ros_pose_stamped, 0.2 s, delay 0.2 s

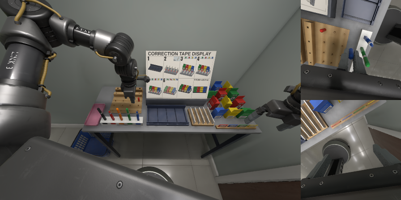R 445 -385 210, 0 0 -100, 0 -100 0, 110. L 457 217 164, 1 0 -100, -96 -26 -1, 13. Camera 125 21 597, 63 18 -76, 27 -96 0
right_pose: {position: {x: 0.4450, y: -0.3852, z: 0.2105}, orientation: {x: 1.000, y: 0.000, z: 0.000, w: 0.000}}
right_gripper: {position: 0.1100}
left_pose: {position: {x: 0.4574, y: 0.2172, z: 0.1643}, orientation: {x: -0.795, y: 0.607, z: -0.003, w: 0.003}}
left_gripper: {position: 0.0126}

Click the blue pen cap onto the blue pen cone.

right_pose: {position: {x: 0.4452, y: -0.3851, z: 0.2103}, orientation: {x: 1.000, y: -0.001, z: 0.000, w: 0.000}}
left_pose: {position: {x: 0.4109, y: 0.1812, z: 0.1697}, orientation: {x: -0.795, y: 0.607, z: 0.000, w: -0.001}}
left_gripper: {position: 0.0000}
